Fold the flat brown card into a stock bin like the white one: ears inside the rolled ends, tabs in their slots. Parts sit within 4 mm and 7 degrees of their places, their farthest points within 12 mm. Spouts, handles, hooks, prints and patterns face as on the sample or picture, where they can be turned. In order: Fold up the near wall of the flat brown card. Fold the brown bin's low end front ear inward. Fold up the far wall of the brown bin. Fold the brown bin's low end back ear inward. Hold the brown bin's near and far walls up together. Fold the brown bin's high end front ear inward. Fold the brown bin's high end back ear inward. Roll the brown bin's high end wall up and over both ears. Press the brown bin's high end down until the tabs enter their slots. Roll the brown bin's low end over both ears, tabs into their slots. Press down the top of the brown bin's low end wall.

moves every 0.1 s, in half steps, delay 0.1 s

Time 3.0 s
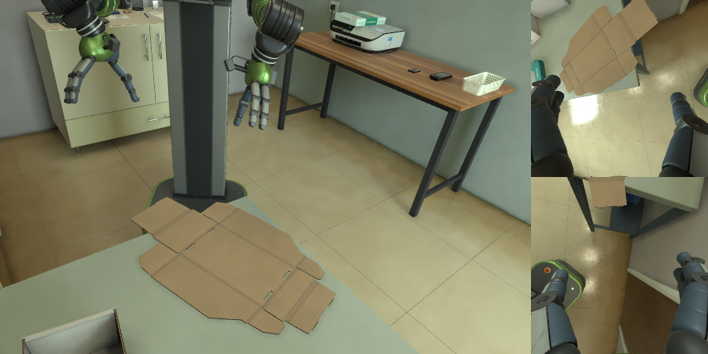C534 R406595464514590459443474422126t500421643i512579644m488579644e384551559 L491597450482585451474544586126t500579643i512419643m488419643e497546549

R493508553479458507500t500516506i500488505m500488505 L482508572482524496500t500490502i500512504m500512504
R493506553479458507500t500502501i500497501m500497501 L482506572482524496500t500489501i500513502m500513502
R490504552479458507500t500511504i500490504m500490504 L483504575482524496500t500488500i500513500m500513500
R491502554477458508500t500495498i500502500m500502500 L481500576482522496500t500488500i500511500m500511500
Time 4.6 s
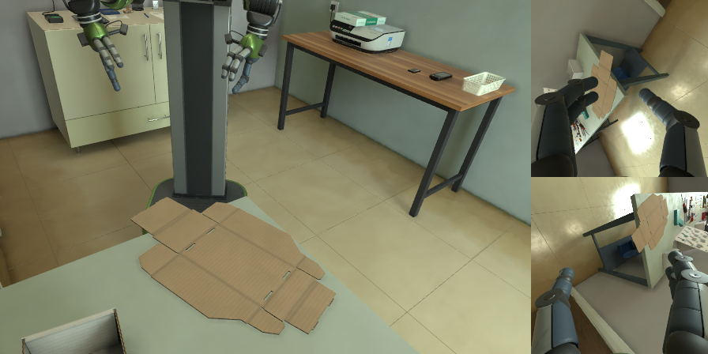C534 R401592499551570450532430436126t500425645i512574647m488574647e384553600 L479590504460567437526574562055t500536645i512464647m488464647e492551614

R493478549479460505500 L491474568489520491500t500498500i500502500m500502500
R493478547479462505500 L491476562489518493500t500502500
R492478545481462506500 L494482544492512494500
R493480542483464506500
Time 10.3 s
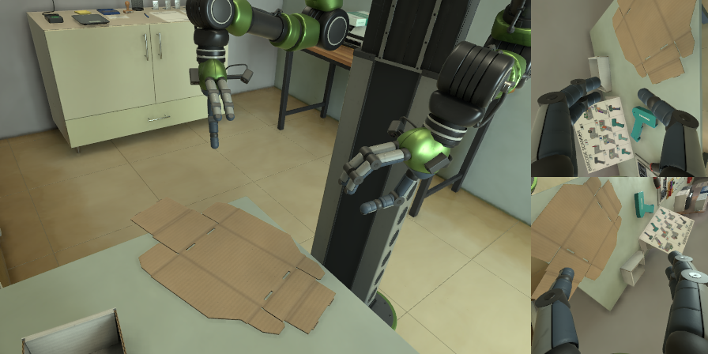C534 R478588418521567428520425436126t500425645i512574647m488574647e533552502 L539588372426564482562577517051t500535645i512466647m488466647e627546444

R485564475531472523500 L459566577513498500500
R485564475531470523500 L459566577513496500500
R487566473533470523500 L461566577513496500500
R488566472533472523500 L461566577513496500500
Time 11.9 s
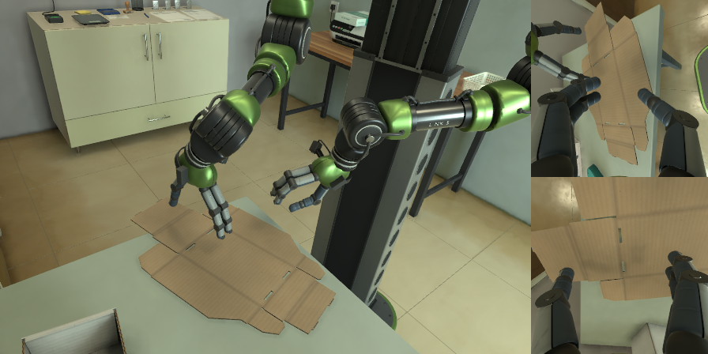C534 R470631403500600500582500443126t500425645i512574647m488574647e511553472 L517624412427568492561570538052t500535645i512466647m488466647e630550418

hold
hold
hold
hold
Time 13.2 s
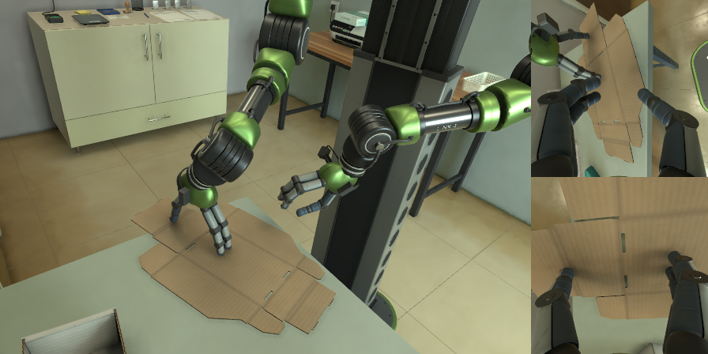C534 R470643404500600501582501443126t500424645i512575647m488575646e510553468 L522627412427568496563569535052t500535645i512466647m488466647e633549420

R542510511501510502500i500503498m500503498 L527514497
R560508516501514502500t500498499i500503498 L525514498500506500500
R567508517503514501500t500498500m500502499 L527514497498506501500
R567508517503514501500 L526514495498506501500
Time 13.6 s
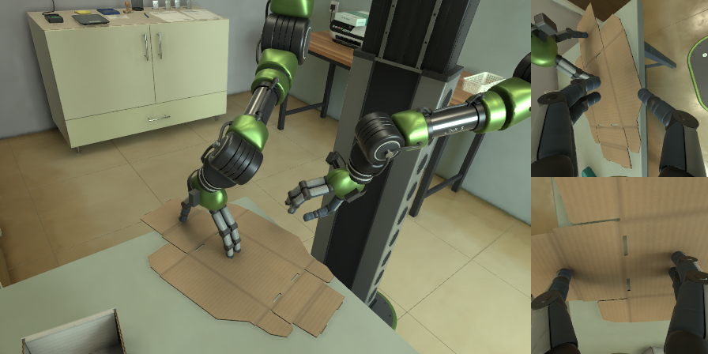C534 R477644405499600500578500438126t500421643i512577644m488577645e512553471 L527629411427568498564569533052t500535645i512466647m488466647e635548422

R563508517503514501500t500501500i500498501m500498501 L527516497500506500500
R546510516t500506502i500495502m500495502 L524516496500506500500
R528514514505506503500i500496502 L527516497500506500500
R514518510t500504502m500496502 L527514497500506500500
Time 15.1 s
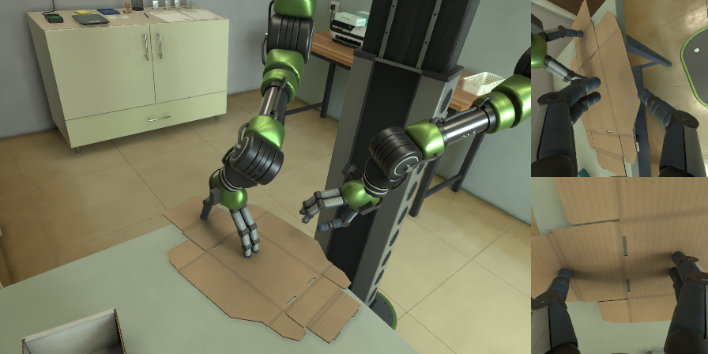C534 R485644407500600499574500433126t500422643i512577644m488577644e513553473 L534634410427568502566570528052t500535645i512466647m488466647e637546427

Rt500515506i500488505m500488505
hold
Rt500510504i500492503m500492503
Rt500507503i500494503m500494503
Rt500504502i500496502m500496502
Rt500502501i500497501m500497501 L498508501500498500500
R508524510t500502501i500498501m500498501 L497526499
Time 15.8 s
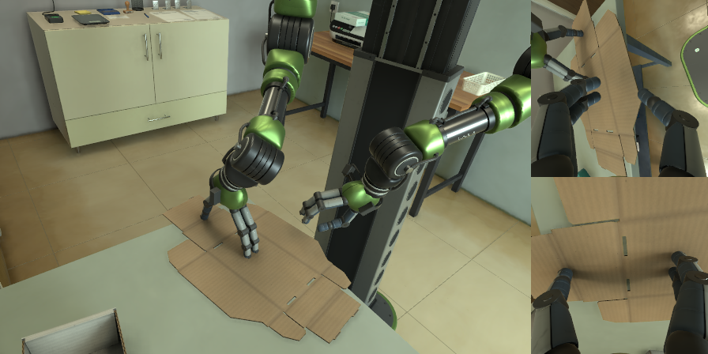C534 R485644407500600499574500433126t500423644i512577645m488577645e513553473 L534634410427568502566570528052t500535645i512466647m488466647e637546427

R508526510t500502501 L496542499500496500500
R506526511508500506500t500502501 L495552497500496500500
L485544488
Ri500499501m500498501 L469524470
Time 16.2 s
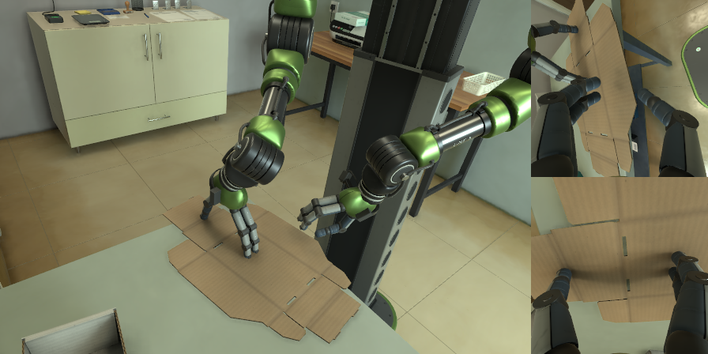C534 R485644407499600499574500433126t500422644i512577644m488577645e513553473 L534641410427568501565570530052t500535645i512466647m488466647e633548426

Rt500501501m500499501 L462502464501500496500
L472486474502502487500
Rt500501500m500499500 L485478488504504480500
L489472498505504477500
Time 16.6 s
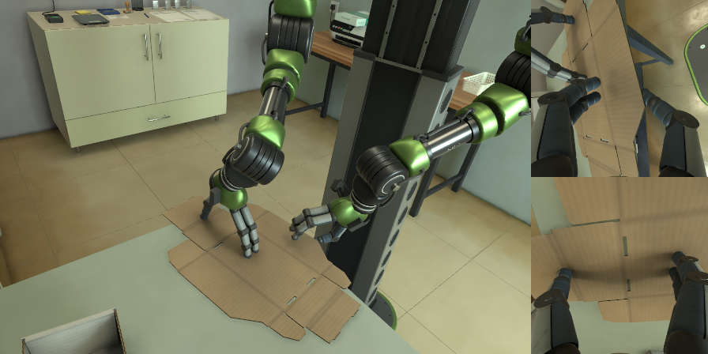C534 R485644407499600499574500433126t500422644i512578644m488578645e513553473 L529642406430571502568567530054t500537645i512466647m488466647e627550425

L490470497504504480500
L492466494502504489500t500497500
R508526510t500504502i500496502m500496502 L490458491499502498500t500496500
Rt500508503i500493503m500493503 L489450485499500504500
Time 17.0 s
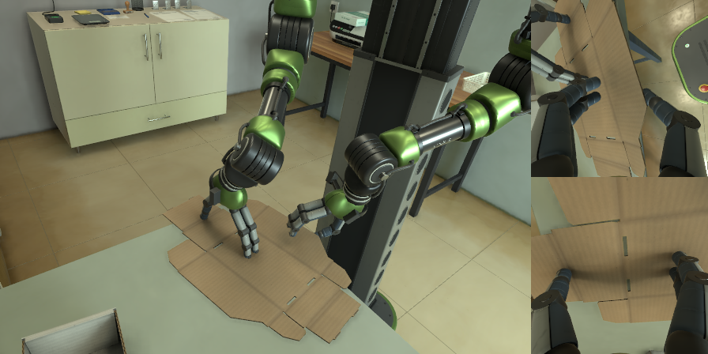C534 R485644407500600499574500433126t500422643i512578644m488578644e513553473 L528637405437578505575559530055t500538646i512466647m488466647e625551424

Rt500512505i500490504m500490504 L482446477499498509500t500495500
Ri500491504m500491504 L472448467499498509500t500494500
R505526509513500500500t500509504i500492503m500492503 L464454457497498510500
R505526509517500494500t500506502i500495502m500495502 L457462449497498510500t500494499
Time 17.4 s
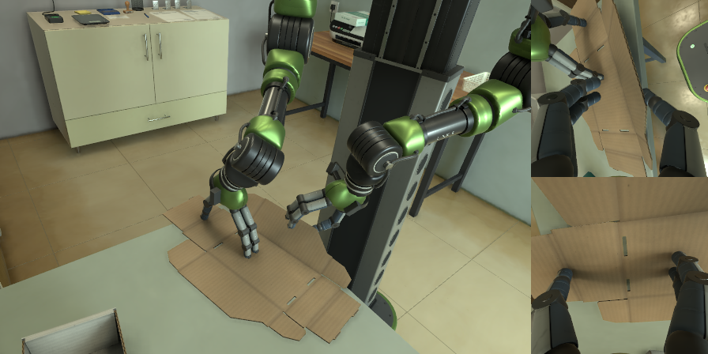C534 R485644407499600499574500432126t500423644i512577645m488577645e513553472 L525629401434575504572562530054t500537646i512466647m488466647e624551426

R504526507523500488500t500504502i500496502m500496502 L453472442498496511500
R503526508526498485500 L447484438498496511500t500494499
R504524507525498485500 L447498438498498511500
Rt500506503i500496502m500494503 L450512439498498511500
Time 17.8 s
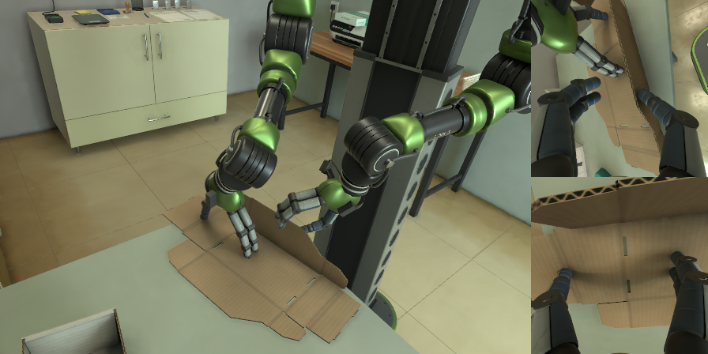C534 R485644407508599507574499433126t500422644i512576645m488578644e511552466 L517624392429571502568567530052t500535645i512466647m488466647e617553425

Rt500505502i500498501m500495503 L461516452497498510500
Rt500503501m500496502 L475512470
Rt500502501i500501500m500497502
Ri500501499m500497501
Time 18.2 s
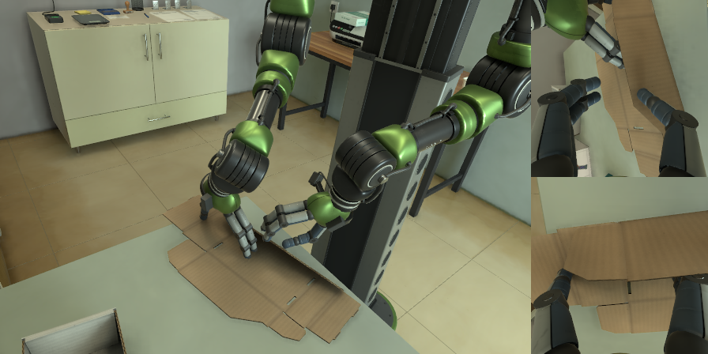C534 R485644407511599511574499432126t500423644i512574646m488578644e510552464 L512626386427568501565570531051t500534645i512466647m488466647e613553423

Rt500501500i500501499
Rt500501500i500501499m500498501
Ri500502499 L497500492
Rt500501501m500497502 L525486500497506503500
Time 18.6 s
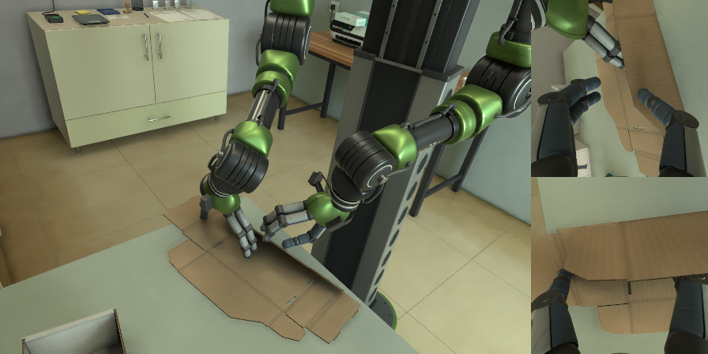C534 R485644407511599511574499432126t500422644i512574646m488579643e510551464 L512626386427568501565569531051t500535645i512466647m488466647e612554423

R510526509506498504500t500502501i500501500m500496502 L558472508496512501500t500497500
R510526511503498509500 L591478513496518499500t500498501
R510528511500498513500t500505502i500497501m500494503 L606494513497518499500t500500501
R510528511497498516500t500508504i500494502m500492504 L607520504497518499500t500501501
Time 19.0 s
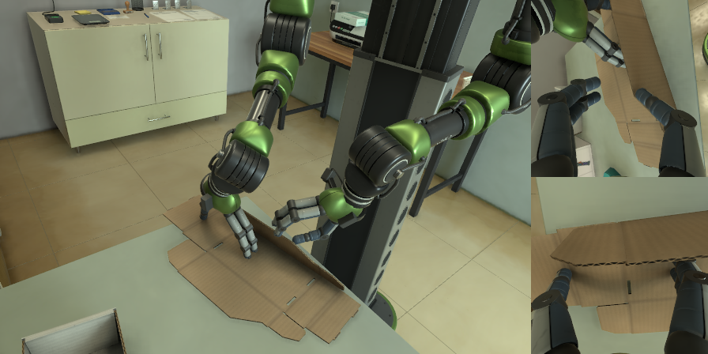C534 R485644407509599509574499432126t500422644i512576646m488579643e511552466 L522622387427568505567570525049t500532646i512466647m488466647e620551430

R510530511497498516500t500509504m500491504 L597536494497518497500
R509530514498498518500t500510504i500493502m500490504 L576548483497516497500t500502500
R509532514498498518500t500508503i500495502m500493503 L554550473499514496500t500502499
Rt500505502i500497502m500494503 L537552466499512496500t500502499
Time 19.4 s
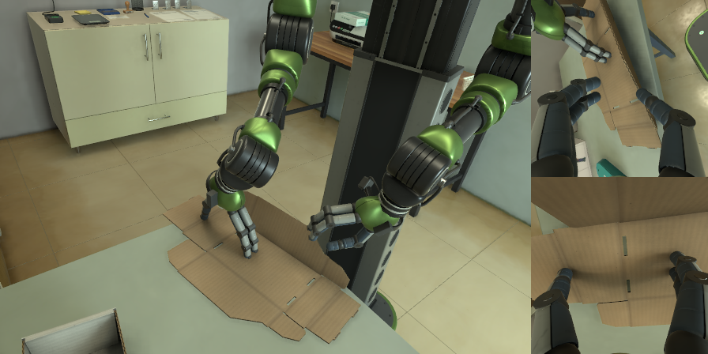C534 R485644407502600502574500432126t500423644i512576645m488578644e513553471 L538628386428569511569570517050t500533646i512466647m488466647e619550437

Rt500503501i500497502m500496502 L524548460497512497500
Rt500502501i500498502m500497502 L502530455493518498500t500501500
R508532510t500505502i500496502m500495502 L476508449489526498500
Rt500507503i500494503m500493503 L460494457486534496500
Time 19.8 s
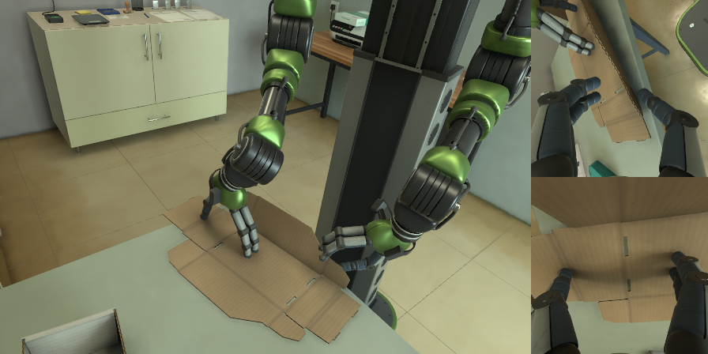C534 R485644407500600500574500433126t500423644i512577645m488578645e513553472 L541635380430570516571569509052t500535645i512466647m488466647e613552433

R508532510509500508500 L456488469484538495500
Rt500506502i500495502m500494502 L461488484485536494500
L465490495488532496500
Rm500495502 L469490502490528497500
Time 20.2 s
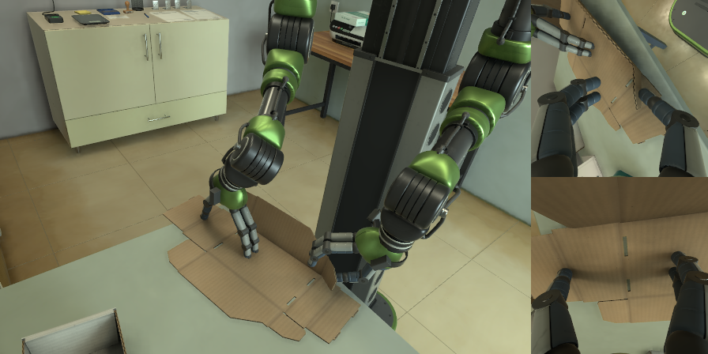C534 R485644407500600499574500433126t500423644i512577644m488577645e513553472 L534633375436573524573567488053t500536645i512466647m488466647e609554426

Rt500504502i500497502m500496502 L473492507490526497500
Rt500503502i500498502m500497502 L474492511490526497500t500499500
Rt500502501m500498501 L474494517490526497500
Rt500502501i500499501 L475494521490526497500t500498500
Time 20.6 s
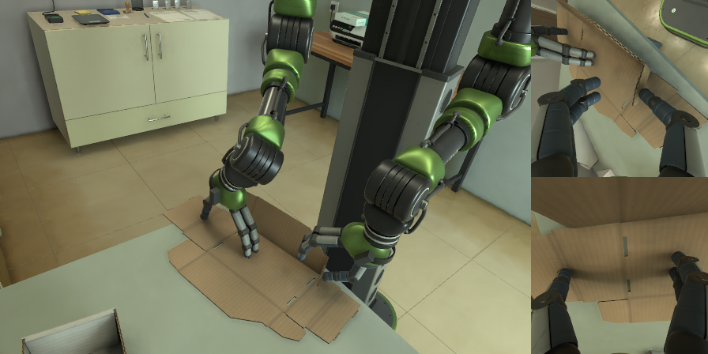C534 R485644407500600499574500433126t500422644i512577644m488578645e513553473 L530632377442576529571565473053t500536646i512466647m488466647e608554423

Rt500505502i500496502m500495502 L477496525492526496500
Rt500509504i500493503m500492503 L482498527492526496500
Rt500511505i500491504m500491504 L484502529492526496500
Rt500508503i500494503m500493503 L488504532492526496500t500498500
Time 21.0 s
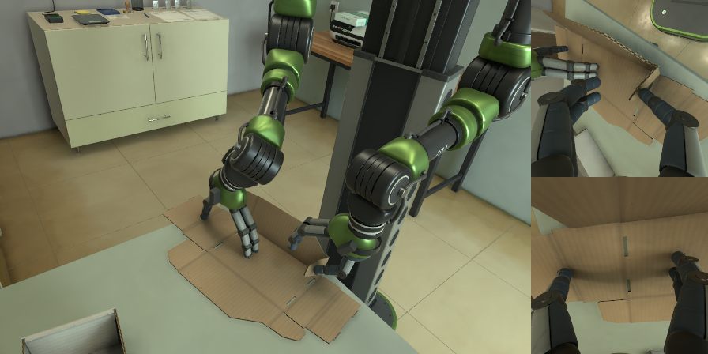C534 R485644407500600499574500433126t500423644i512577644m488577645e513553472 L526631382449579534568561459053t500536646i512466647m488466647e608554421

Rt500507503m500494503 L488504532494524494500t500498500
Rt500505502i500496502m500495502 L492508532494524494500
L498512532494526494500t500498500
Rt500504502i500496502m500496502 L503514533494526496500
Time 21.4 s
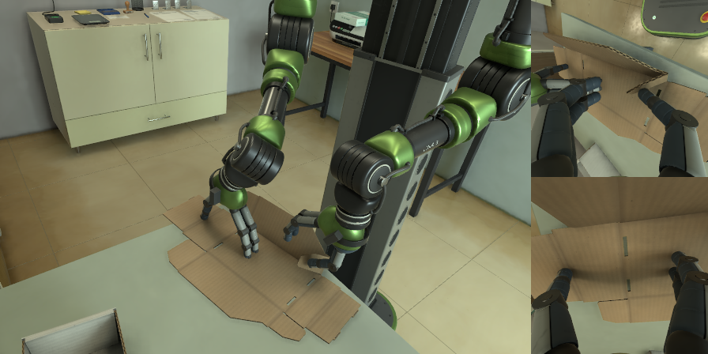C534 R485644407500600499574500433126t500423644i512577644m488578645e513553472 L525632387457582537563557447052t500535646i512466647m488466647e608554420

Rt500505502m500495502 L503510528494526496500
Ri500495502m500494502 L499482511491530503500
L494450489488532508500
Rt500506503i500495503 L482436466484534514500
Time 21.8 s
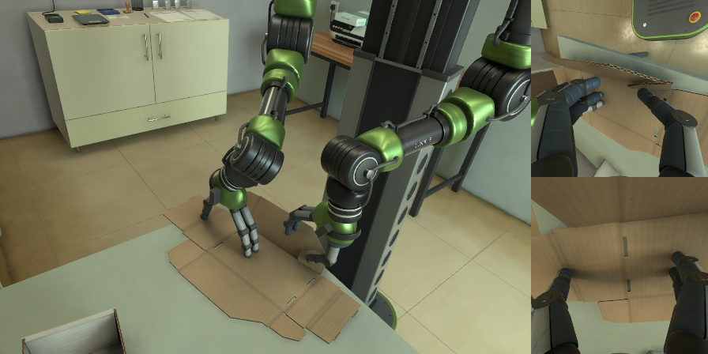C534 R485644407500600499574500433126t500422644i512577644m488578644e513553472 L525632391464584540553554434051t500534646i512466647m488466647e610554420

Rt500510504i500492504m500491504 L470444449481534513500t500500499
Rt500508503i500494503m500493503 L453466429479532511500t500501500
Rt500509503i500492503m500492503 L437484414475530508500
Rt500505502i500496502m500495502 L427498402473528507500
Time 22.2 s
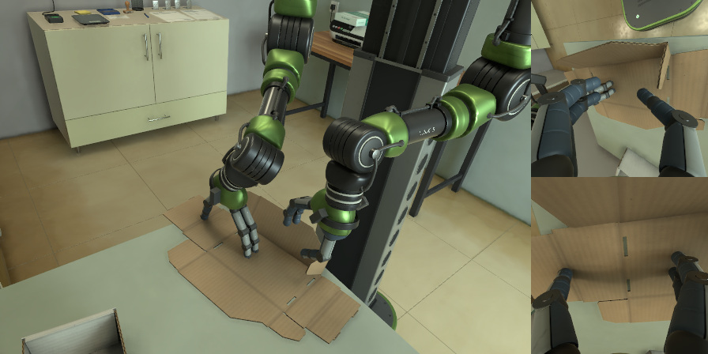C534 R485644407500600499574500432126t500423644i512577644m488577645e513553472 L520623382465586537535548420051t500534645i512466647m488466647e605554418

Ri500495502 L420504402473528507500
Rt500504502i500496502m500496502 L421514411473526507500
Rt500503502i500497502m500497502 L421524423475524506500
Rt500502501i500498501m500498501 L424538445477522506500
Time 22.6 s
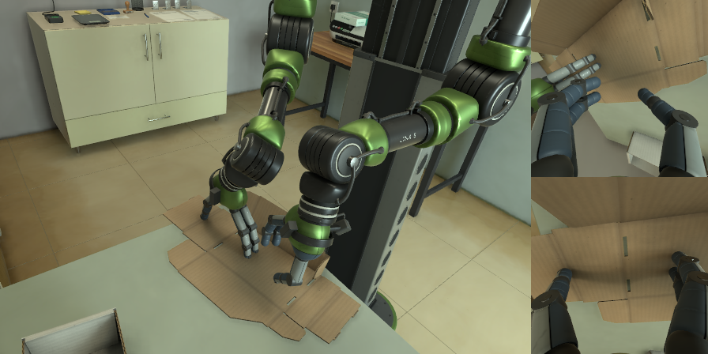C534 R485644407500600499574500433126t500422644i512577644m488578644e513553473 L507624366467590529519536409052t500535646i512466647m488466647e592554410

Rt500503502i500497502m500496502 L430548467479520505500
Rt500507503i500494503m500494503 L446550483484514503500
Rt500509503i500493503m500492503 L462546494491508503500
Rt500508503i500494503m500493503 L480540496494504502500
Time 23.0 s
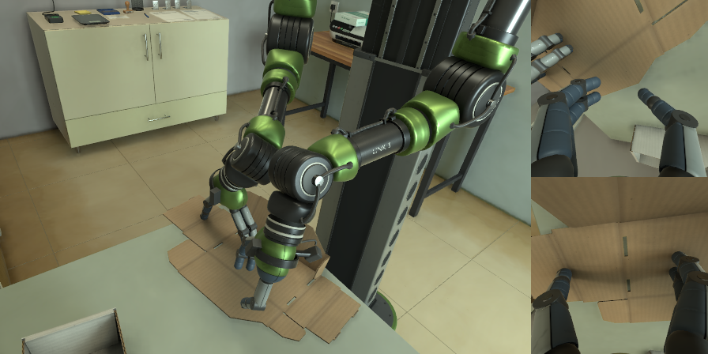C534 R485644407500600499574500433126t500422644i512577644m488578645e513553473 L495632360468592522508526404052t500535646i512466647m488466647e583552406

Rt500506503i500495503m500494503 L493534498
Rt500505502m500495502 L500522500
Rt500504502i500497502m500496502
hold
